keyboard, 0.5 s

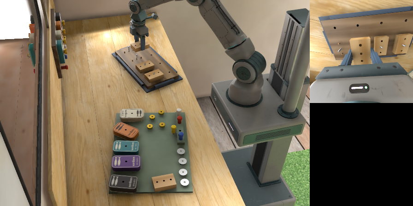R -86 1059 1651, 0 100 0, 50 -1 -86, 51. Base. Camera 1174, -1 66 75, 100 1 0

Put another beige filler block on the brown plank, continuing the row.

> a1 f3 w5 x3
